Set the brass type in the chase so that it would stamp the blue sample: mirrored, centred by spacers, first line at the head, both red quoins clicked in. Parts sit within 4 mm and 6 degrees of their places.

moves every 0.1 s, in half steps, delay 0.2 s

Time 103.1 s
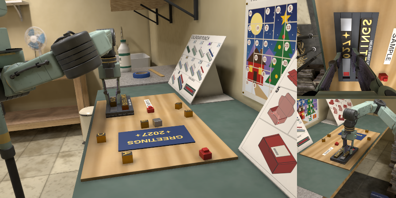C517 R460564489500600500599500514030e457509399

R500482500
R502468498500504500503
R509468494500514500500
R522474488500528500500
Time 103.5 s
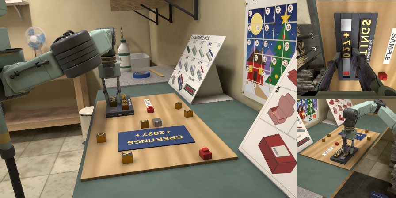C517 R460562489500600500599500514031e457508399

R541484478500548500500
R557486469500568500500
R572488460500586500500
R580490457500598500500
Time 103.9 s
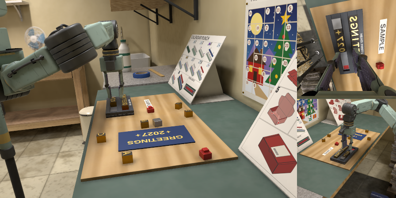C517 R465557486500600500600500492034e455504397

R584492456500602500500e481480487
R584494456500602500500e496508491
R583498454500602500500e499510494
R585500454500604498500e496492501
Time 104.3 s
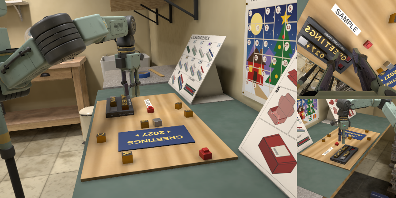C517 R480555479500600501577501436034e450499393

R584500456498602498500e497482507
R584500456500604498500e508498511
R584504456500602500500e516518509
R585508454500604500500e517514515
